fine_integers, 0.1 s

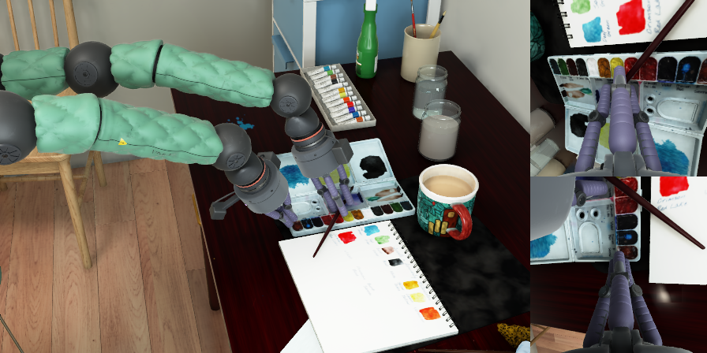R 754 137 26, 39 32 -87, 71 -70 6, 2. L 851 183 26, 40 -10 -91, -72 -64 -25, 25. Camera 806 -893 895, -7 80 -60, 100 8 -2
75355,13741,2612,-26689,-11343,-7467,197,85079,18339,2620,-26957,12853,-6378,2473

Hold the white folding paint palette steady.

75302,13713,2138,-26707,-11354,-7380,0,85120,18391,2437,-27034,12862,-6412,907
